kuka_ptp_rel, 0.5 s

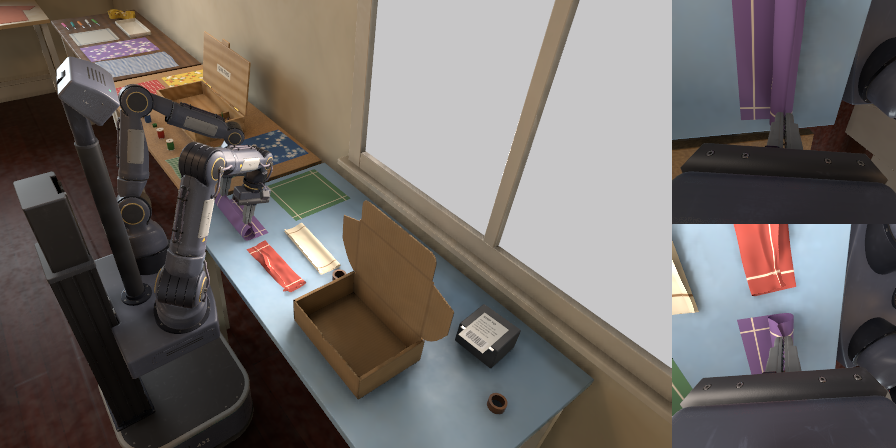R joints -51 38 -22 92 5 76 122, 366 14 62, -26 0 -97, -97 2 26, 2. L joints -13 19 -5 104 -16 77 -74, 371 201 62, -26 0 -96, -96 2 26, 2. Torso joints 344. Base. Camera -148 -1155 1070, 47 62 -63, 81 -58 3

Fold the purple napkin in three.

R: PTP_REL {A1 7.40, A2 7.99, A3 1.71, A4 -9.27, A5 3.93, A6 8.49, A7 -4.85}
R: GRIP(2.9)
L: PTP_REL {A1 2.33, A2 10.06, A3 -0.38, A4 -9.53, A5 2.12, A6 7.42, A7 -2.64}
L: GRIP(2.9)
